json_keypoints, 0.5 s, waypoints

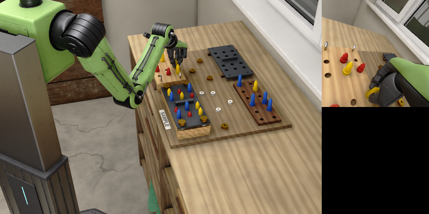R 586 -187 88, 0 0 -100, 99 -11 0, 7, tips 15 35 125, 24 58 125, 6 56 125, -10 41 60. Base. Camera -806 -963 1060, 68 42 -60, 50 -86 -4
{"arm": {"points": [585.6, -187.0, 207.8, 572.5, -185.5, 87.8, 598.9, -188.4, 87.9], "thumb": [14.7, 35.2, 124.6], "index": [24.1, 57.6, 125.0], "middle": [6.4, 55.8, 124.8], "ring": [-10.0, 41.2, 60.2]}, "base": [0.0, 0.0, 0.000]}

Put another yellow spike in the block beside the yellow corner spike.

{"arm": {"points": [586.0, -187.2, 206.9, 572.2, -185.7, 86.9, 599.8, -188.7, 86.8], "thumb": [14.7, 33.9, 124.8], "index": [24.2, 59.5, 125.0], "middle": [6.4, 57.8, 124.8], "ring": [-10.0, 41.3, 60.1]}}
